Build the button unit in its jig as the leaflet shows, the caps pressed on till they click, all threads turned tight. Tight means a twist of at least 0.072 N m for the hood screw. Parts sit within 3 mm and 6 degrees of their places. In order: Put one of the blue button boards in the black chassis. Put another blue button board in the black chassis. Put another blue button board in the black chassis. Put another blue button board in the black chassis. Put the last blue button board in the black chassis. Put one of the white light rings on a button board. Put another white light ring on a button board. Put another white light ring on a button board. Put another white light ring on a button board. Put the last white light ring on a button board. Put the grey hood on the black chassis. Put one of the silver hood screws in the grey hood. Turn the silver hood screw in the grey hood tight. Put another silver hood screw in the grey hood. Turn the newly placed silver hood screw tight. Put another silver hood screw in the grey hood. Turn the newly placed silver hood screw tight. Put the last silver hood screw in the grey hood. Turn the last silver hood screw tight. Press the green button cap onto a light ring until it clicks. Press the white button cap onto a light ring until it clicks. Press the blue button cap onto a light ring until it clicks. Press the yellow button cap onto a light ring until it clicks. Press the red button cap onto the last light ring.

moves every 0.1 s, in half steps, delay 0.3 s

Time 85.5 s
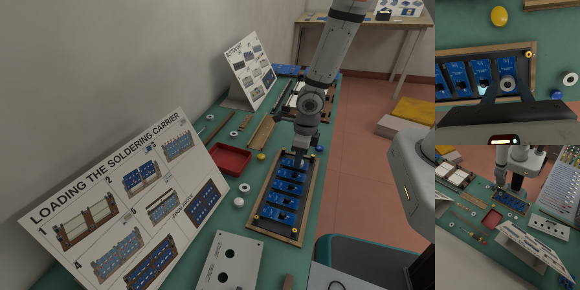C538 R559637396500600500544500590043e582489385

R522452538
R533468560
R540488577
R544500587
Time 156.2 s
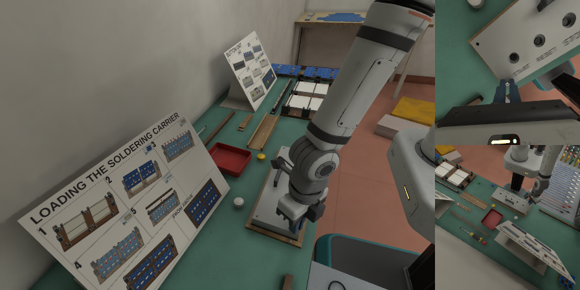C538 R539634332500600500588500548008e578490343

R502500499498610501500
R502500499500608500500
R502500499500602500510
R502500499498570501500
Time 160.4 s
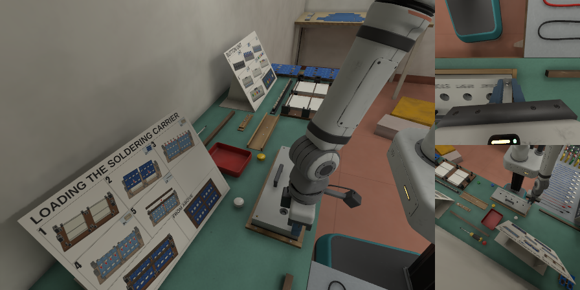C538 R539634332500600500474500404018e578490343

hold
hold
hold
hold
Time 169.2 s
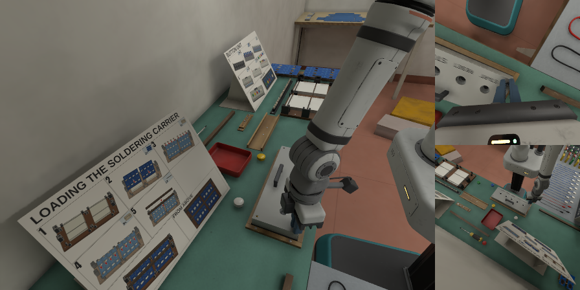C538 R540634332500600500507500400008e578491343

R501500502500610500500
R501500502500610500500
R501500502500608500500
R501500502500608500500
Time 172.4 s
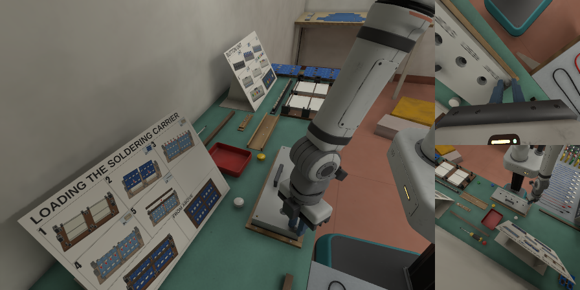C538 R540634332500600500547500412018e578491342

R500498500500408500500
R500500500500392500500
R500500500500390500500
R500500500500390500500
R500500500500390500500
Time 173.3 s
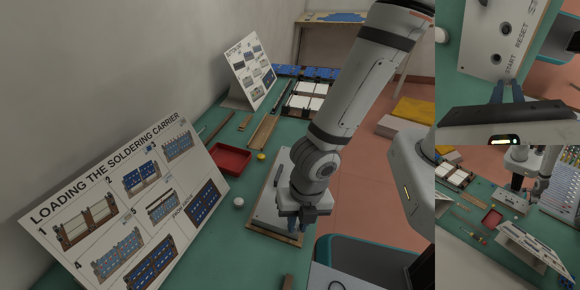C538 R540634332500600500600500510018e578491343

R500500500500390500500
R500500500502390499500
R500500500502392499500
R502500499500392500500
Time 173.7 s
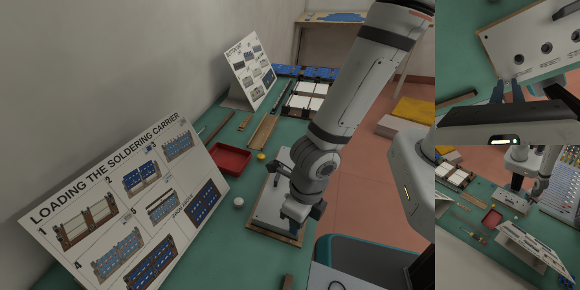C538 R540634332500600500560500580018e578490343

R500500500500390500500
R500498500500390500500
R500498500500390500500
R500500500500390500500
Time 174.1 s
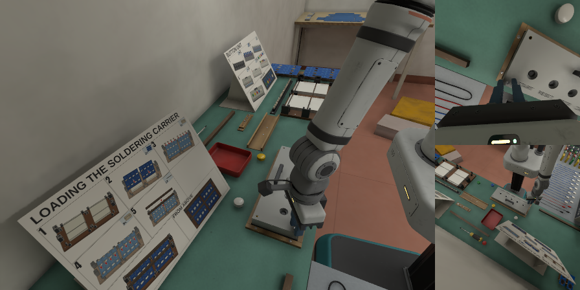C538 R540634332500600500482500598018e578491343

R500500500500392500500
R500500500500392500500
R500500500501390502500
R500500500501390502500
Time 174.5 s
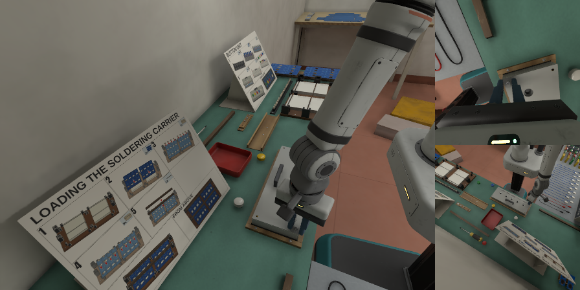C538 R540634332500600500415500553018e578491343

R500498500500390500500
R500498500500390500500
R500500500500392500500
R502500499500392500500
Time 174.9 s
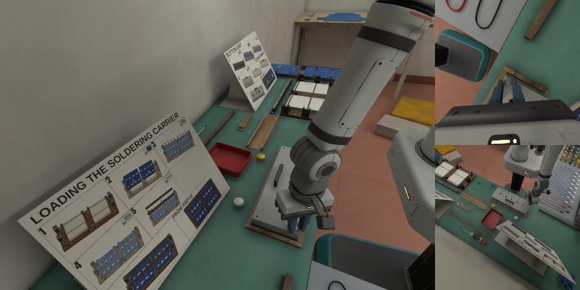C538 R540634332500600500404500473018e578491343

R500500500500390500500
R500500500500396500482
R500500500500432500500
R500498500500468500500
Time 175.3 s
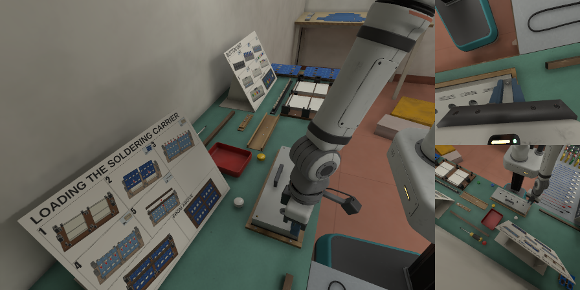C538 R540634332500600500455500411018e578490343

hold
hold
hold
hold
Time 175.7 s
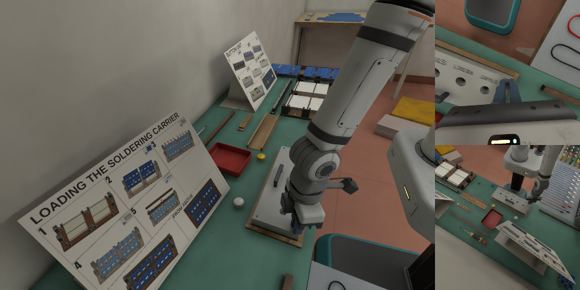C538 R540634332500600500507500400008e578491343

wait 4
R502496499
hold
hold
R502498499500546500500
R502498499500592500500
R500498500500608500500
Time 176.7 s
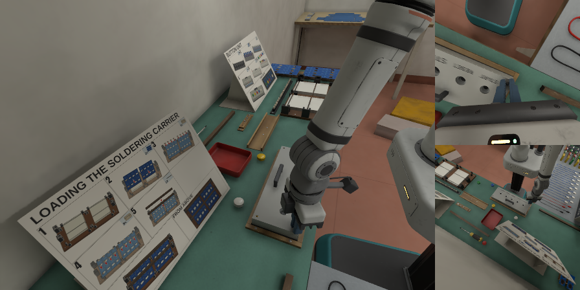C538 R540634332500600500507500400008e578490343

R501498502500608500500
R501498502500610500500
R501498502500610500500
R501498502500610500500
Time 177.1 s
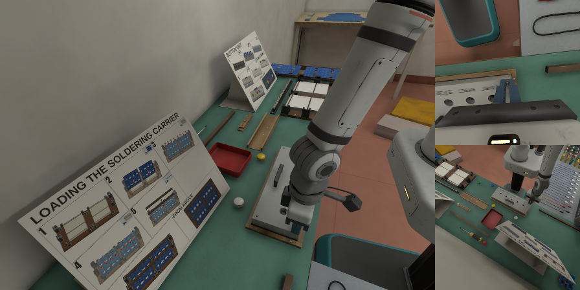C538 R540634332500600500445500416008e578490343

R503498500500610500500
R504498502500610500500
R504498502500608500500
R504498502500608500500
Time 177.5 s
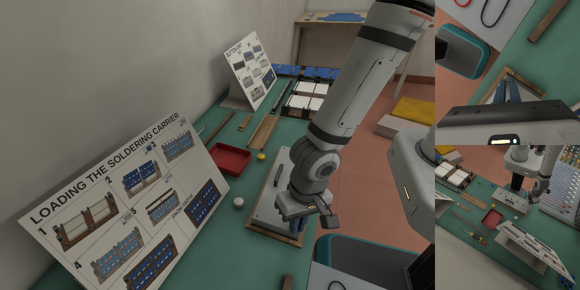C538 R539633332500600500401500484008e578490343

R504498502499604498500
R506498501499580498500
R506498501500552497500
R506498501500538497500
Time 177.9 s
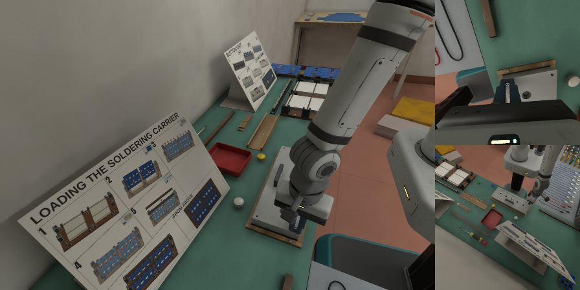C538 R539634332499600500421499562008e578490343

R506498501500536500500
R507498500500536500500
R507498500500540497500
R507498500500566497500
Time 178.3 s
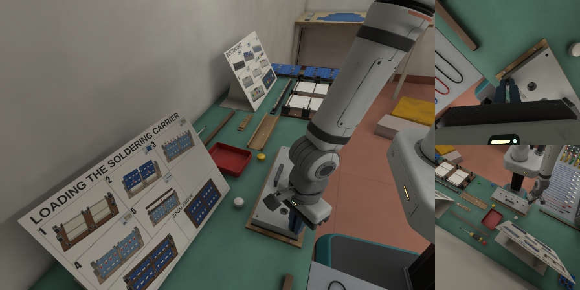C538 R539634332499600500452500588008e578490343

R507498500499594498500
R507498500499606498500
R506498498499610498500
R506498498499610498500
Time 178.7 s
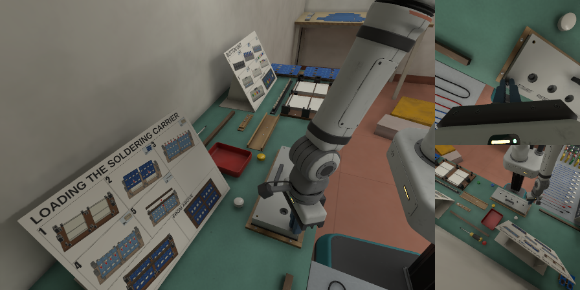C538 R539634332499600500494499600008e578490343

R506498498499608498500
R505498497497608500500
R505498497497610500500
R505498497499610498500
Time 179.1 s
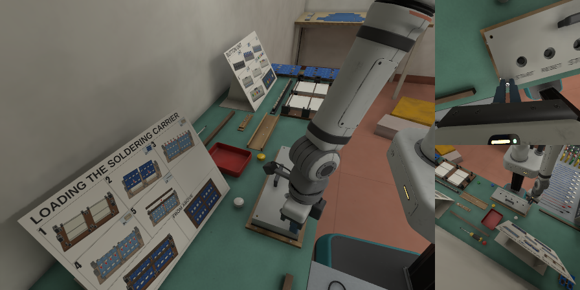C538 R539634332499600501569500572008e578490343

R505498497499610498500
R504498495498610501500
R504498495498610501500
R502498496500608500500
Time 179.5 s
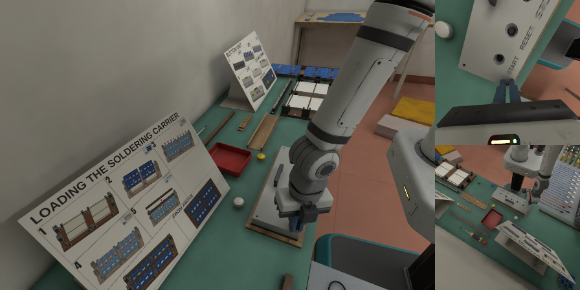C538 R539634333500600501600500498008e578490343

R502498496499602498510
R502498496498566501500
R502498499498526501500
R502498499500506500500
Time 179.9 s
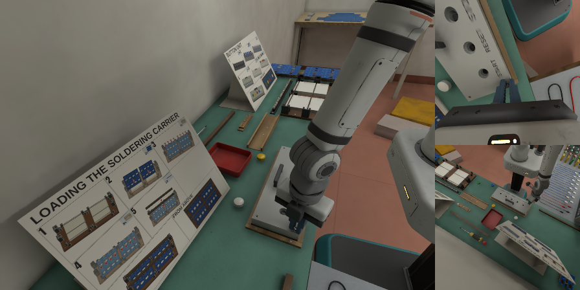C538 R539634332500600501566500425008e578490342

R500500500500504500500
R500500500500504500500
R500500500500504500500
hold
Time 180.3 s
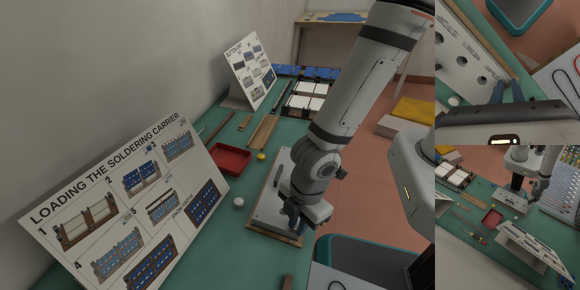C538 R540633332500600500549500413018e578490343

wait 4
R501500502
hold
hold
hold
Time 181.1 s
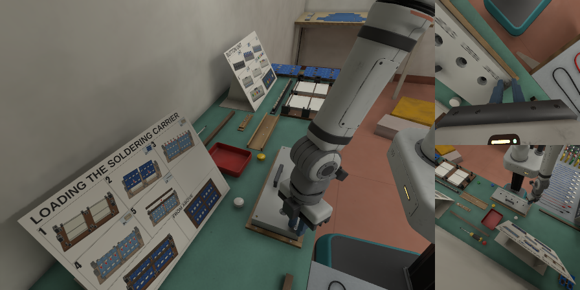C538 R540634332500600500546500411018e578490342

R500500500500454500500
R500500500500408500500
R500500500500392500500
R500500500502390499500
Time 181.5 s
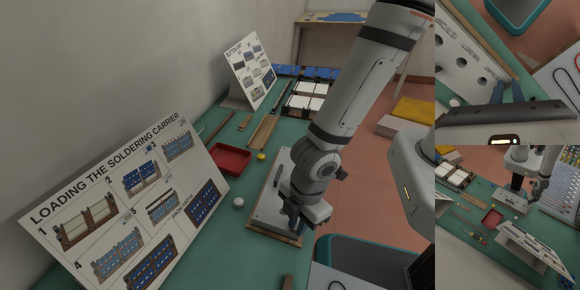C538 R540634332500600500550500414018e578490343

R500500500502390499500
R500500500500390500500
R500500500500390500500
R500498500500390500500
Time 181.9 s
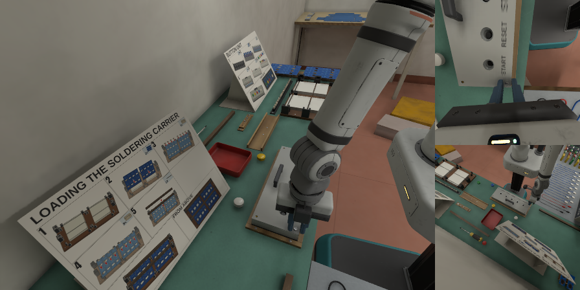C538 R540634332500600501597500478018e578491343

R502498499500390500500
R500500500500392500500
R500500500502392499500
R500500500502390499500
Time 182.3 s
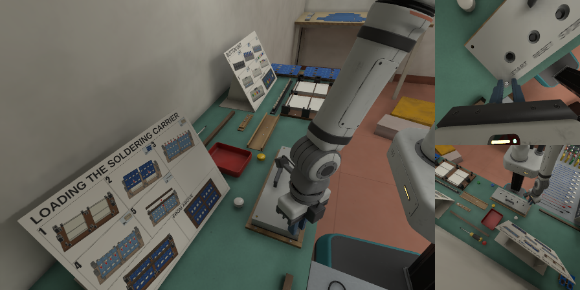C538 R540634332500600500582500557018e578490343

R500500500500390500500
R500500500500390500500
R500500500500390500500
R500498500500390500500
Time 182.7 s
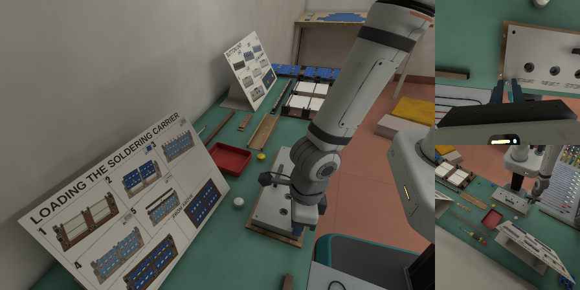C538 R540634332500600500513500599018e578491342

R501498502500392500500
R501500502502392499500
R500500500502390499500
R499500498500390500500
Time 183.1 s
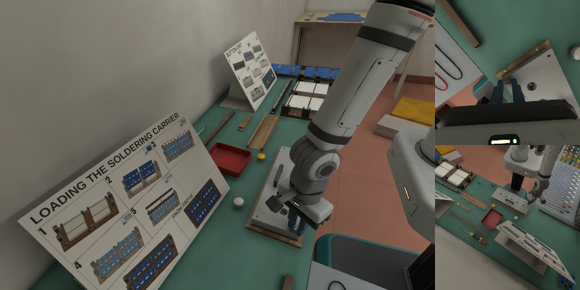C538 R540634332500600500436500577018e578490343

R500500500500390500500
R501500502500390500500
R502500499500390500500
R500498500500390500500
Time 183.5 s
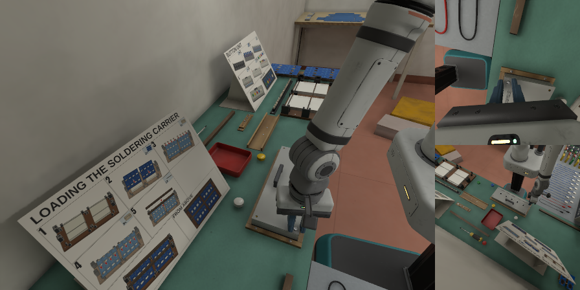C538 R540634332500600500400500504018e578491343

R500498500500390500500
R500500500500392500500
R500500500500392500500
R500500500500396500482
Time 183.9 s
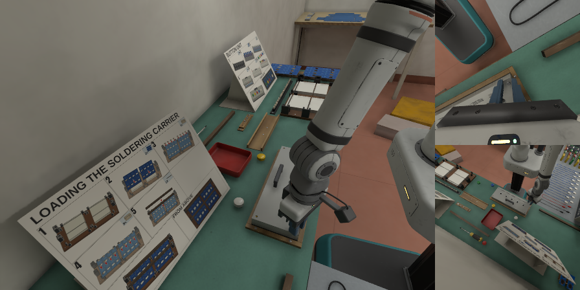C538 R540634332500600500430501429018e578491343

R500500500498430501500
R500500500498468501500
R500500500500490500500
hold
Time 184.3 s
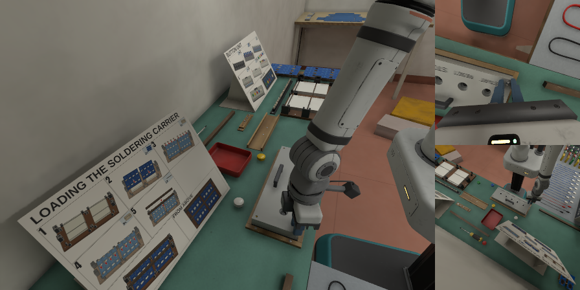C538 R540634332500600500499500400010e578491342

hold
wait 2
R500500500500546500500
R500500500500592500500
R501500502500608500500
